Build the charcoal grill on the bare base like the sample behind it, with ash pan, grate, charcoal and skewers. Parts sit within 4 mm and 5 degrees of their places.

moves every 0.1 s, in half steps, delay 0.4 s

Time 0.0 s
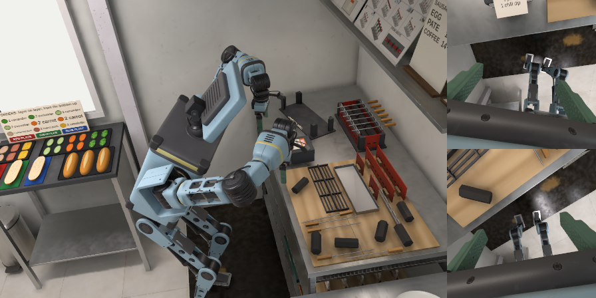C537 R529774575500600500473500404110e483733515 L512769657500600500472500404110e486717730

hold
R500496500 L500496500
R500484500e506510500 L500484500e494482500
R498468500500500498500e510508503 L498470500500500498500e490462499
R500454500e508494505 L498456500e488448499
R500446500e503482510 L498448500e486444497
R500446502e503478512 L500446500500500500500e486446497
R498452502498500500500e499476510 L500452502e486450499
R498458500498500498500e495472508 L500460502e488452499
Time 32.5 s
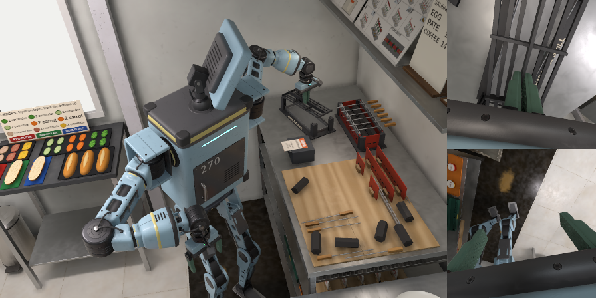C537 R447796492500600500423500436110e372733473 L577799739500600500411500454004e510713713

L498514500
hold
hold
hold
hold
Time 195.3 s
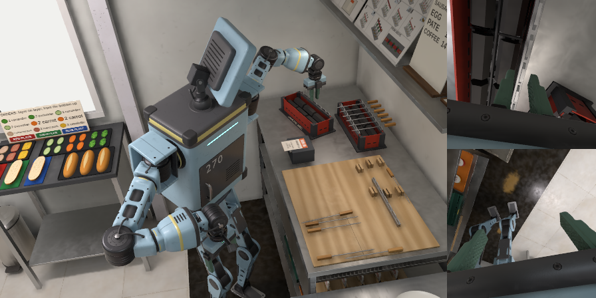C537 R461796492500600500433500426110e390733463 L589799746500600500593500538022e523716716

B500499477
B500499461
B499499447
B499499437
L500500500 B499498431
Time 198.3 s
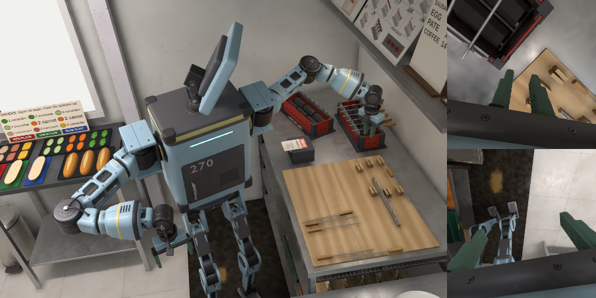C537 R418796496500600500409500460110e342733499 L635798651500600500550500414025e566715675

L491512441498570500500
L493512438500570502500
L493512440500568502500
L491512441500570500500
L491512441500570500500
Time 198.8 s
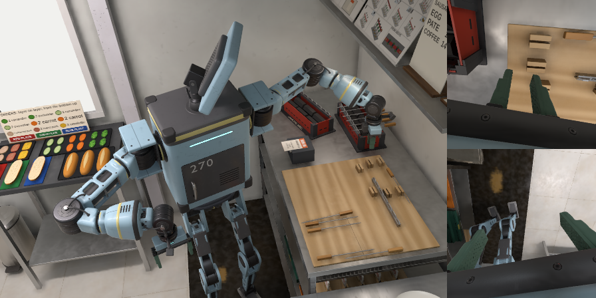C537 R418796496500600500409500460110e342733499 L632801635500600500487500401028e570717672

L491512441500570502500e519516476
L491512441500570502500
L493512440500568500503
L494512442500568500500
L492510447498564500500
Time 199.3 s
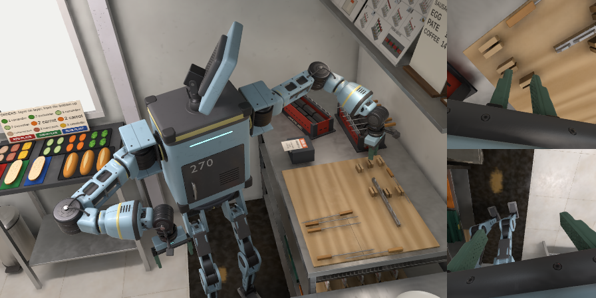C537 R418796496500600500409500460110e342733499 L630805618500600500425500434028e576720664

L493508458498550500500
L497506470500534500500
L498502484500518500500
hold
hold
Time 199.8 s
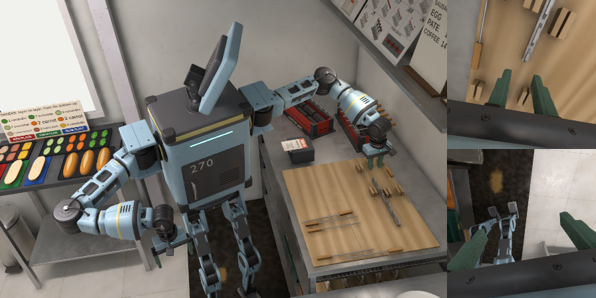C537 R418796496500600500409500460110e342733499 L628808603500600500401500486031e581722657

hold
L503506470
L507510435
L509516398
L511522380502498500500
L509534382
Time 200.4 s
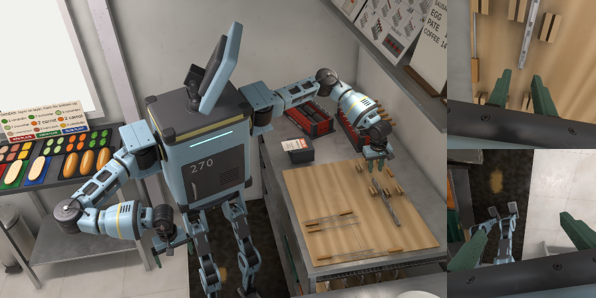C537 R418796496500600500409500460110e342733499 L628808601500600500400500494031e582722656

L507546403500498500500
L504554443
L502550482500500498469
L500532502
hold
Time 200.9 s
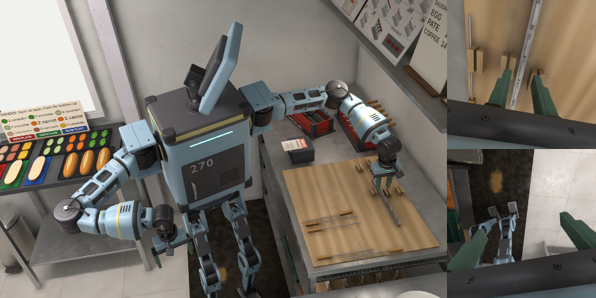C537 R418796496500600500409500460110e342733499 L630815573500600500400500493031e591731630

hold
hold
hold
L500482500
L500458500
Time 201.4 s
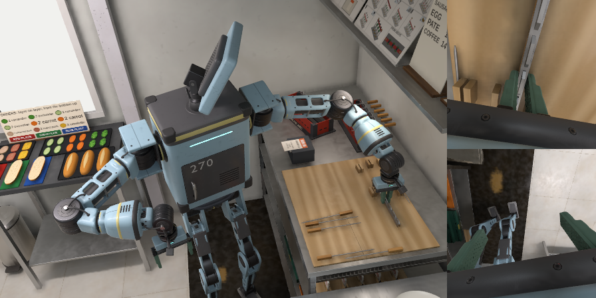C537 R418796496500600500409500460110e342733499 L630823568500600500400500493012e591734626

L500434500
L500422500
L500416500
L500420498500500502500
L500438498
L500456498
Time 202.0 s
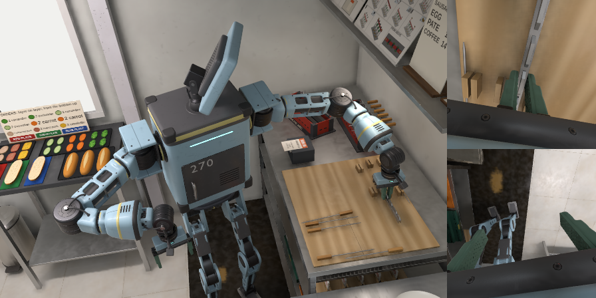C537 R418796496500600500409500460110e342733499 L630815569500600500400501493012e591731629

L500476500
hold
hold
hold
B497500504
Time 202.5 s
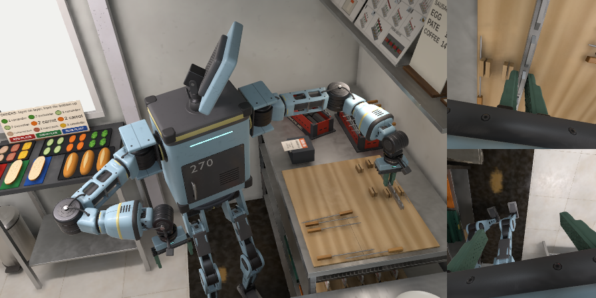C537 R418796496500600500409500460110e342733499 L630796568500600500400500493012e590727633

B489501515
B477501531
B465501547
B456501560
B451501567
B449501570
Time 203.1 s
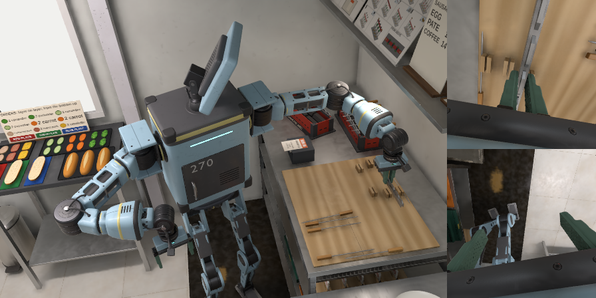C537 R420796496500600500409500458110e343733499 L630796572500600501400500492012e589727637

B449501569
B453501564
B461501553
B471501541
B483500525
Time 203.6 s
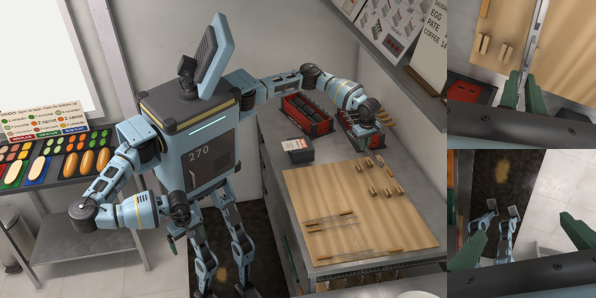C537 R432796516500600500422500437110e359733499 L618796641500600500405500467012e559727698

hold
hold
hold
hold
hold
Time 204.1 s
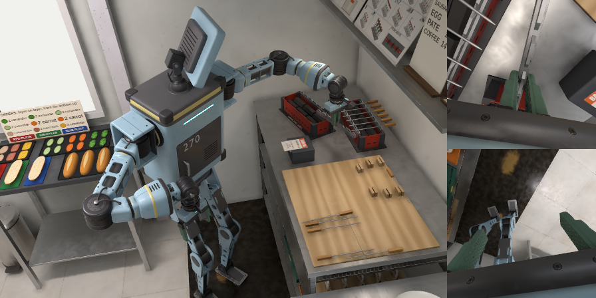C537 R437796529500600500433500426110e366733500 L601796682500600500412500453012e538727724

hold
hold
hold
L491488516
L480478538500502500500
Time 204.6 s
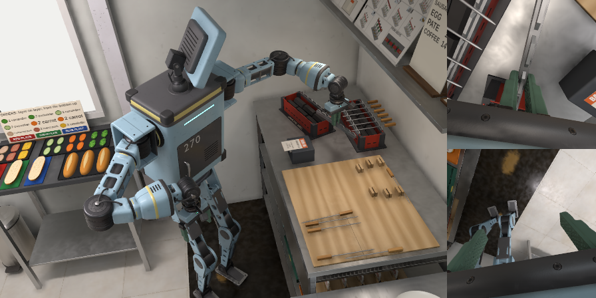C537 R437796528500600500433500426110e366733500 L602796680500600500412500453012e539727723

L466482567
L456496587500504500500
L450506599499504502500
L447510603499504502500
L445512606500504500500
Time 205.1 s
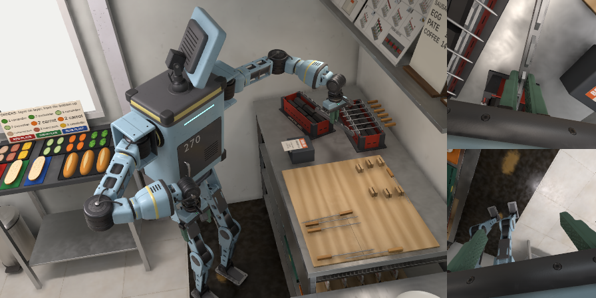C537 R437796528500600500433500426110e366733500 L599793685500600500411500454012e534725730

L443512606500504500500e428484549
L443514608502504501500
L445514608500504500500
L444514610500504500500
L445512608500504500500
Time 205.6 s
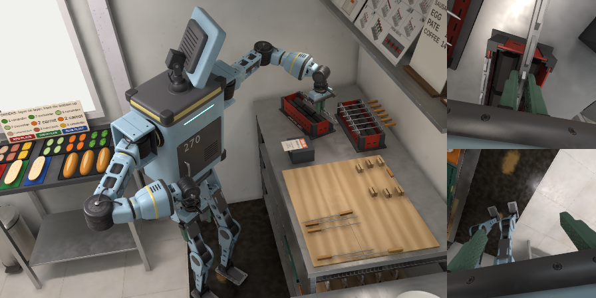C537 R437796528500600500433500426110e366733500 L585796713500600500409500458012e515719745

L447512603502504501500e443494520
L449512595502504501500e449500515
L462510574
L474506550
L488502524
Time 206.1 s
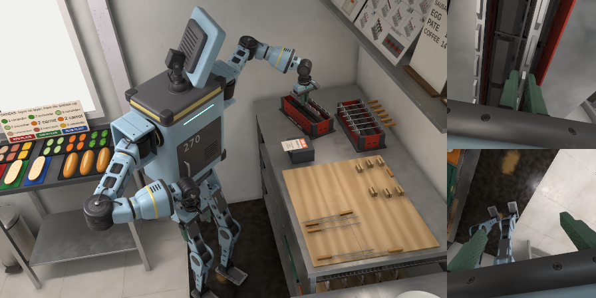C537 R437796528500600500433500426110e366733500 L571800742500600500408500461012e498715752

hold
L500500500500502500500
hold
L500498500
L502498494
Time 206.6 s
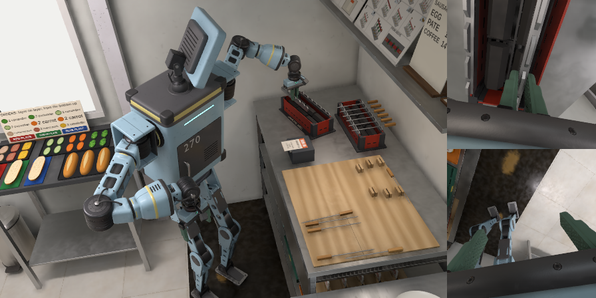C537 R437796528500600500433500426110e366733500 L563802756500600501407500462012e492715754

L500494473
L502492448
L501490425499500502500
L501490412497500501500
L501498423
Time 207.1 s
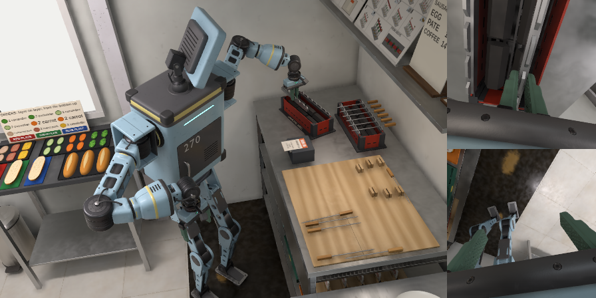C537 R437796528500600500433500426110e366733500 L563802755500600501407500463012e492715754

L501506444
L500516468e511510499
L499524489
L500524500
L499518502
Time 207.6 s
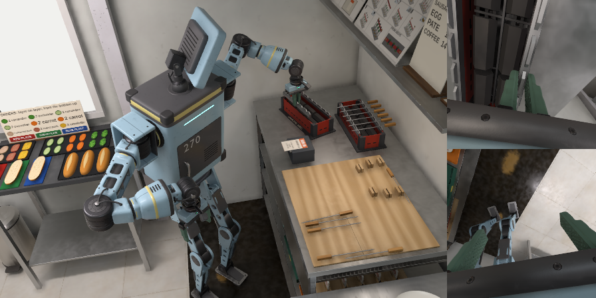C537 R437796528500600500433500426110e366733500 L563800736500600500407500463012e495713753

L500510500
hold
hold
hold
L500506500
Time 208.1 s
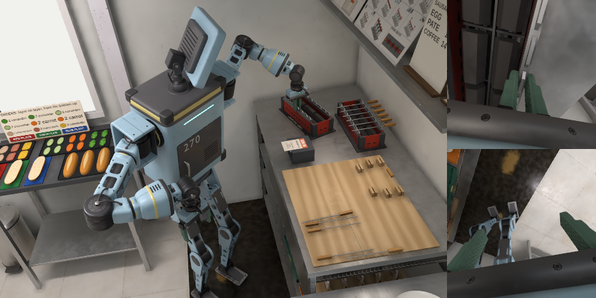C537 R437796528500600500433500426110e366733500 L563805734500600500407500463012e497715753

L500510500500502500500
L500508500
hold
hold
hold
L500500500498500499510
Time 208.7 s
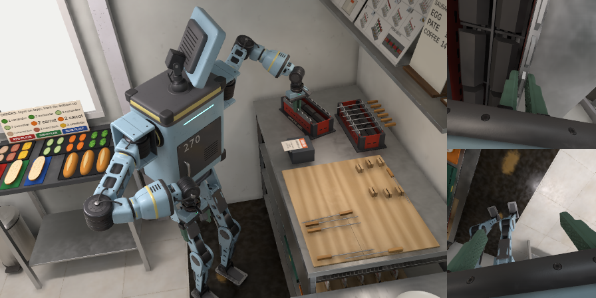C537 R437796528500600500433500426110e366733500 L563807734499600500407499463012e498715752

hold
hold
hold
hold
hold
L500478500
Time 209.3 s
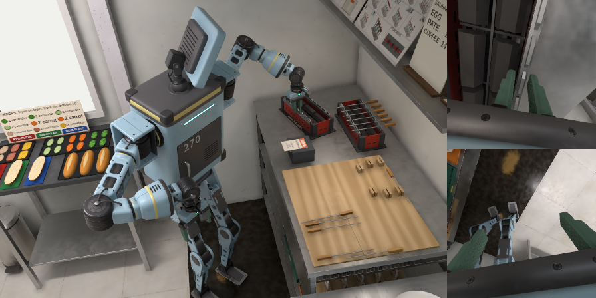C537 R437796528500600500433500426110e366733500 L563807734500600500407499463022e498715752

L500456500
L501450498
L501458498
L500474500
hold
hold
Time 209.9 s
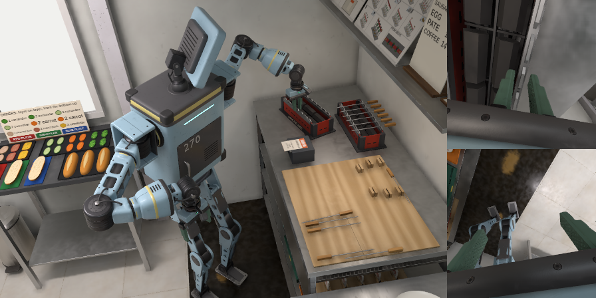C537 R437796528500600500433500426110e366733500 L563801734500600499407500463022e495713753

hold
B503500496
B513498485
B526496469
B538494453
B548492441
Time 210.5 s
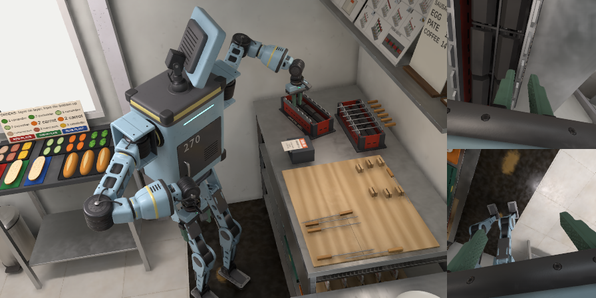C537 R437796528500600500433500426110e366733500 L563797734500600500407499463022e494712753

B554490433
B557490430
B555490431
B550491437
B543492447
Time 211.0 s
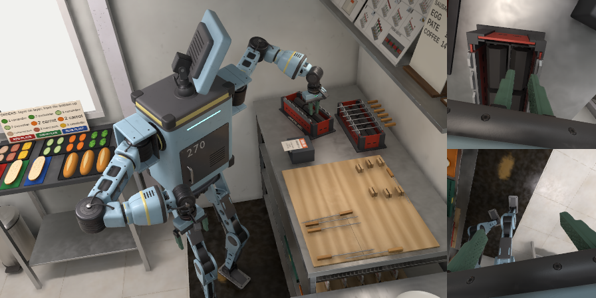C537 R433796513500600500422500437110e356733496 L589797697500600499402499478022e528712722

B532495460
B519497476
hold
hold
hold
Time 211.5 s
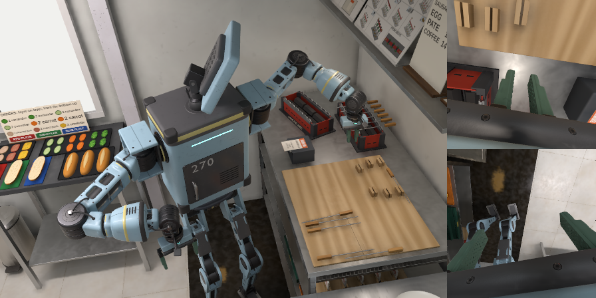C537 R422796493500600500410500456110e345733494 L614797639499600500400499500022e557712683

hold
hold
hold
hold
hold
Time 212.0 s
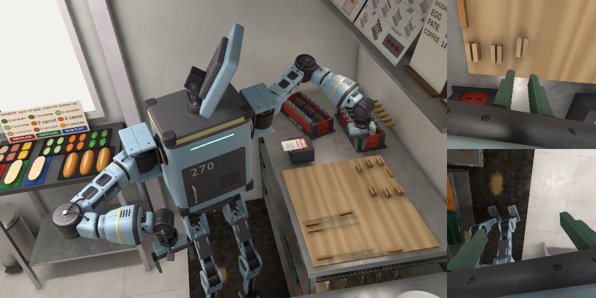C537 R419796491500600500409500459110e343733494 L617797629500600500400500504022e562712674

L518508482500498500500
L540520459500494500504
L561532435500490500500
L576538421500488500507
L580540417502488498500
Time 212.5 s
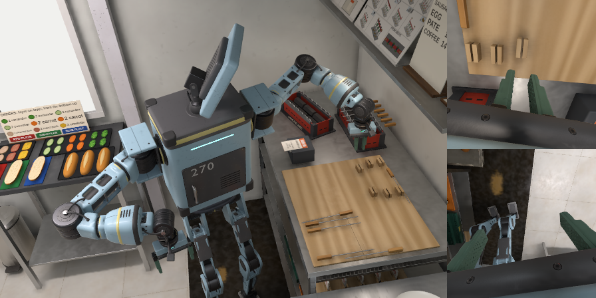C537 R419796491500600500409500459110e343733494 L618797628500600500400500503022e564713672

L576536421502490498500
L562528437500492498500
L542520457500494498500
L520510480
hold
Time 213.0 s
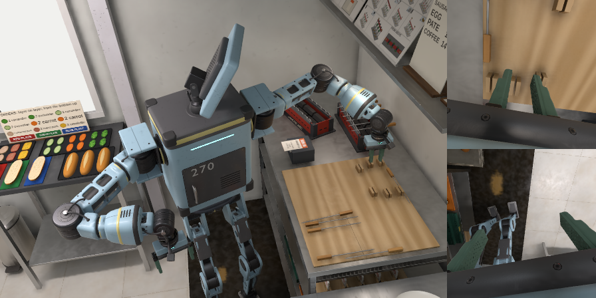C537 R420796491500600500409500459110e343733494 L633805611499600500400499495029e579719657

L502500500
hold
L500500500
L500500504
L512508517500498500500
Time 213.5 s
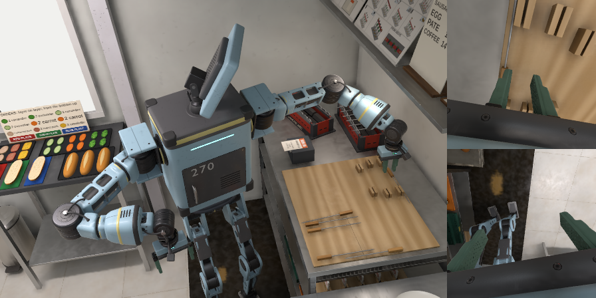C537 R420796491500600500409500459110e343733494 L643809601500600500400500491029e586724644

L525520529
L530540535
L528554533
L518554520
L509542509
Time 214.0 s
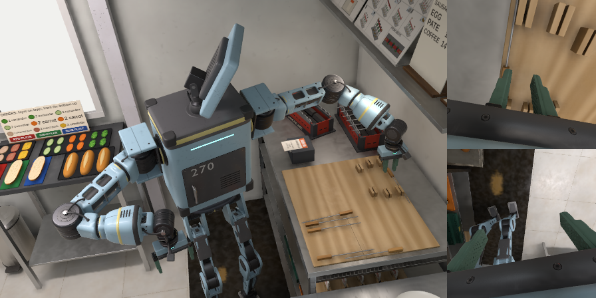C537 R419796491500600500409500459110e343733494 L645811603500600500401500490029e586725643

L502522504
L500506502
hold
L500500500500498500471
hold
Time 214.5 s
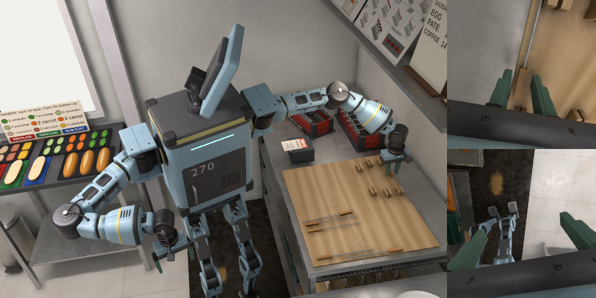C537 R420796491500600500409500459110e343733494 L650823609499600500401499490029e589729636

hold
hold
hold
hold
L500478498
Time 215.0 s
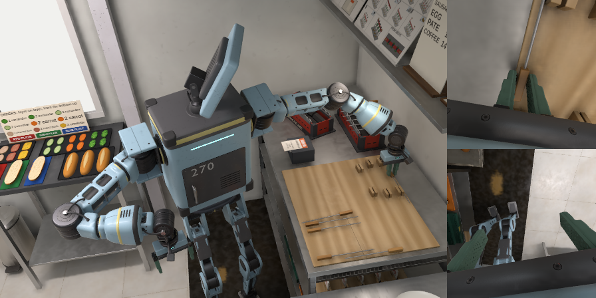C537 R420796491500600500409500459110e343733494 L650823609500600500401500489012e589729636

L500454498
L500432500
L498422500
L498418500
L500420500
L500436498
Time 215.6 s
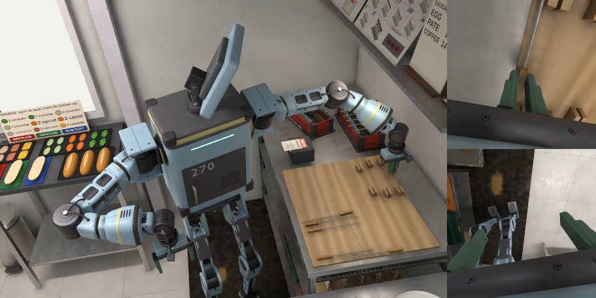C537 R420796491500600500409500459110e343733494 L650817608500600500401500489012e587726640

L500454498e495502513
L500476500
hold
hold
hold
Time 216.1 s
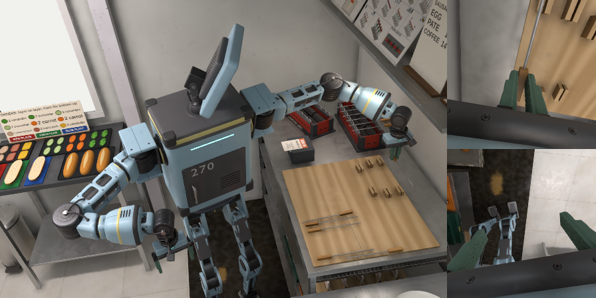C537 R420796491500600500409500459110e343733494 L650798609500600500401500489012e585722646

B499500501
B497498509
B493495523
B489491539
L496498502 B485488553
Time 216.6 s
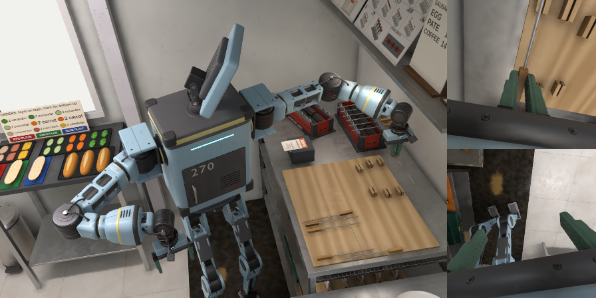C537 R420796491500600500409500459110e343733494 L650795609500600500401500489012e584723647

B482486564
B480485569
B480485569
B481486565
B483487558
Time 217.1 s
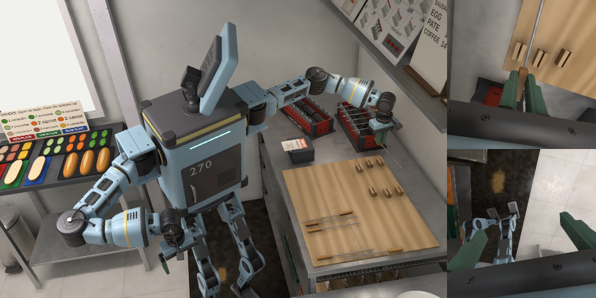C537 R428796490500600500416500446110e352733482 L637795643500600500404500474012e566723671

B487490546
B491493531
B496497515
hold
hold
